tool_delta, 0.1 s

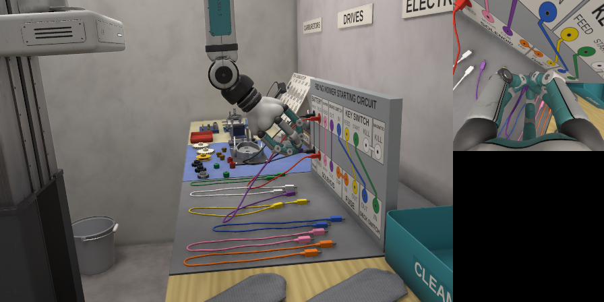R 157 243 939, 67 74 3, -19 21 -96, 6, tips 0 -10 142, 7 -3 141, 5 7 141, -4 13 143, -11 -8 143. Base. Camera 416, -2 25 97, 100 6 0

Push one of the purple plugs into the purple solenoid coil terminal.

R494460534500502501494t500509494i487504490m492488490r507482487l517512487 B500500500
